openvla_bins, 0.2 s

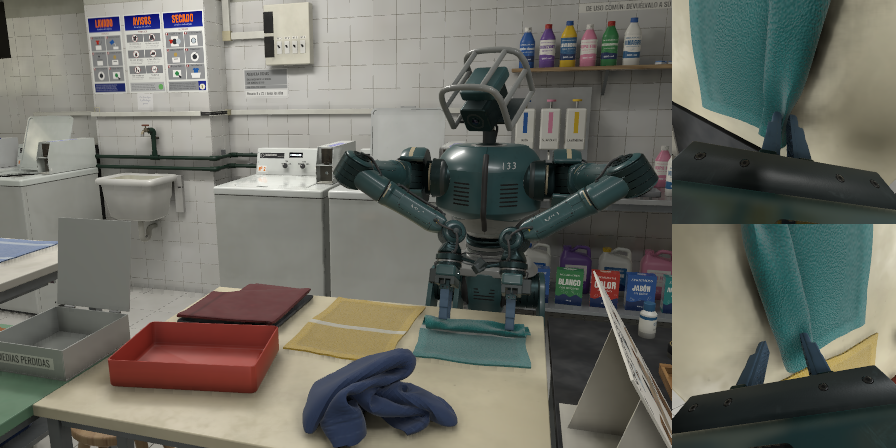R 271 227 1470, -12 98 -17, -30 -20 -93, 44. L 419 245 1422, -11 98 -17, 28 19 94, 9. Base. Camera 1397, -2 -98 -22

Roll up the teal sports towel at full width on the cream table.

128 133 128 132 128 127 67 128 128 128 128 128 128 11 128 128 128
